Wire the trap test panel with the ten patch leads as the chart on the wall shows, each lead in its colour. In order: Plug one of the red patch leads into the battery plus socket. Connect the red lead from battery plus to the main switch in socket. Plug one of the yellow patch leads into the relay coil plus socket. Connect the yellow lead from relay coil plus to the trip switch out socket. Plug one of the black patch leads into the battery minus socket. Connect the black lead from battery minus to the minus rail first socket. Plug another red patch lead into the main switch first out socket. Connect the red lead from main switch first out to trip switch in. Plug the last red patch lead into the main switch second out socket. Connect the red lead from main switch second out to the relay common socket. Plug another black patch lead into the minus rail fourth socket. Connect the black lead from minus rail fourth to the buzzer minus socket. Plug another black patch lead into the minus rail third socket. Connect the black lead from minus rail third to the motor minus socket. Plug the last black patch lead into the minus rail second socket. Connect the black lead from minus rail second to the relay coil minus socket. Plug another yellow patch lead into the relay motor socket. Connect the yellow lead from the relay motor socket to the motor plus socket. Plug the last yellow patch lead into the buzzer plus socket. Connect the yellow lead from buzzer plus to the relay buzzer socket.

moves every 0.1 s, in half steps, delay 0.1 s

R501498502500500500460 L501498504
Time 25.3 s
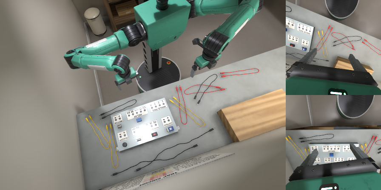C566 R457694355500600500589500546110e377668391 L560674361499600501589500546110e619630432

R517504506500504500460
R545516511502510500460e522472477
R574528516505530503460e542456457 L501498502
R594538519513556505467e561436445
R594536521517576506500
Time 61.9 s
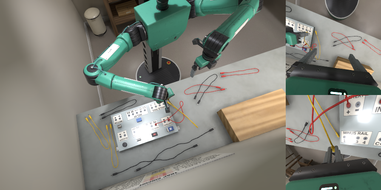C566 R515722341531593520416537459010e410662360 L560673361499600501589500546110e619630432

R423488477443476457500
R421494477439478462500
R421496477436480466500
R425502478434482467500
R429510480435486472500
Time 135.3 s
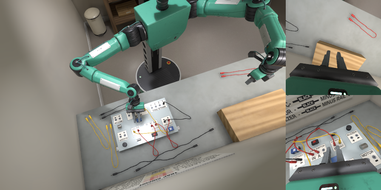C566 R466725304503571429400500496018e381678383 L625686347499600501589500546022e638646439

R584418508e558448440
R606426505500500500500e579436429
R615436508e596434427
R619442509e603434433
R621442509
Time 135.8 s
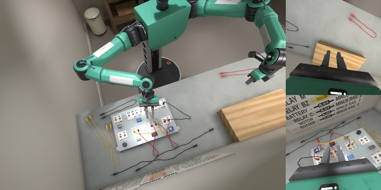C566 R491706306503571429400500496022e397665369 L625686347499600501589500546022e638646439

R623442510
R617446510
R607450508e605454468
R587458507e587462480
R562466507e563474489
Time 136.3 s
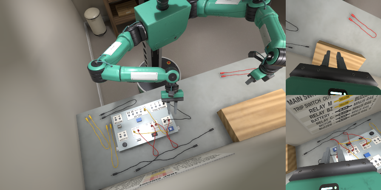C566 R521693307503571429400500496022e425651356 L625686347499600501589500546022e638646439

R538480505
R516490502
hold
R498498501
hold
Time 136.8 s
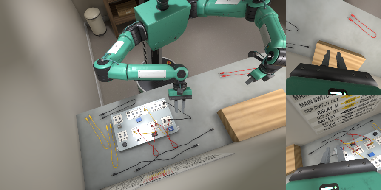C566 R528689307503571429400500496022e434647355 L625686347499600501589500546022e638646439

hold
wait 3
R497498503 B500496497
B499485490
R496500501 B497470479
B495456470
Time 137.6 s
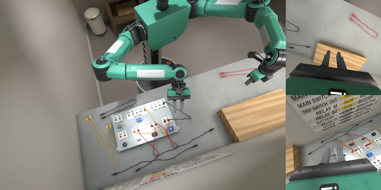C566 R527689307502571429400499496022e430647355 L624686346499600501589501545022e635646436

B493447464
B493444462
R499496504 B494448464
B495457470
B497471479
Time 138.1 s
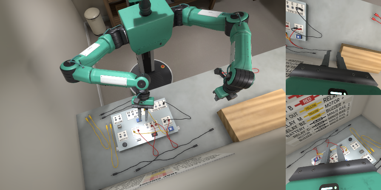C566 R474690297493571430400500510022e388647357 L576686323500600501594500533022e602645412

B499487490
hold
hold
hold
hold
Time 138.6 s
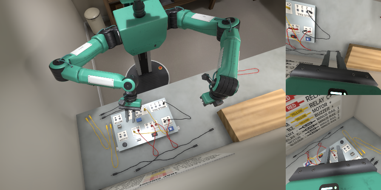C566 R462689296490571430401500513022e377647359 L565687318499600501595500530022e593646406

hold
R500498502
hold
hold
hold
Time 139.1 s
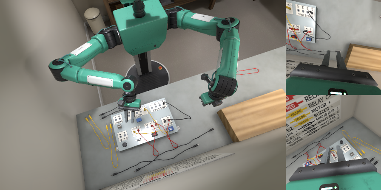C566 R461689295490571430401500513022e376647359 L563686317500600501596500530022e592646405

hold
E507502
E528508
E554516
E572522
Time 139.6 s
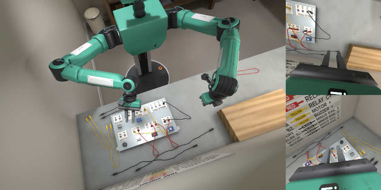C566 R461689295490571430401500513022e377647359 L564686317500600501596500530022e593646406

E570521
E547514
hold
hold
hold
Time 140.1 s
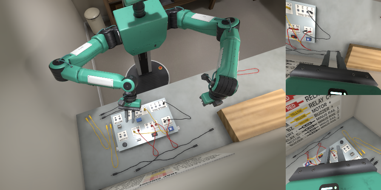C566 R461689295490571430401500513022e377647359 L564686317500600501596500530022e593646406

hold
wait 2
R501470503 L518514523499494502500
R501438503500498500500 L538530544499484502500
R504406506500496500500 L555542565501460509500
R504392506500494500500e506462516 L558548573501436513500
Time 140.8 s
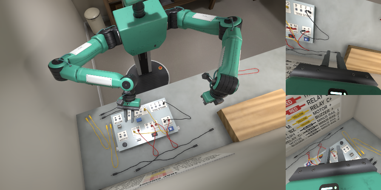C566 R461684295491571430401500513022e377645360 L567690321499600501594501535022e598647410

R501408503 L556546567504418517500
R499438502500498500500 L548540560507408518500e558522562
R497472501 L539536551511406520500e546516554
R499490502 L534532547516404520500
R499498502 L534530547519404521500
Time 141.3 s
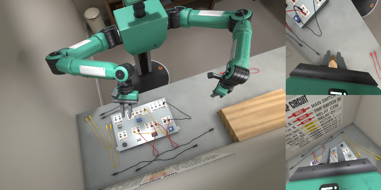C566 R461664296493571430400500510022e377638363 L581701338484599500545508589022e617653428

L535530545522406520500
L535530545524406519500e531518550
L534530547528406521500e527512553
L534528547530408521500
L532528546534410521500
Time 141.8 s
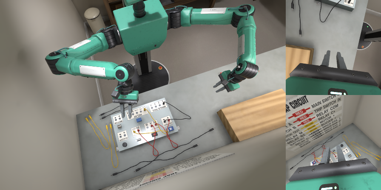C566 R461664295493571430400500510022e378638363 L590710350467594499461487591022e626657443

L533530545539412521500
L535530545541412522500
L535528545543414521500e514512543
L532528546547416522500
L532528546550418521500
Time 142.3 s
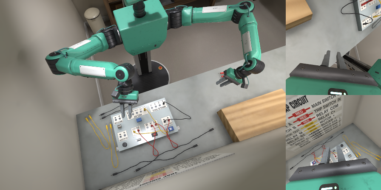C566 R461664295493571430400500510022e378638363 L600718361450587497415452525022e632663457

L533528545552420522500
L535528545555422523500
L535528545560424523500
L533528545562428522500
L534530547562430522500e507526525
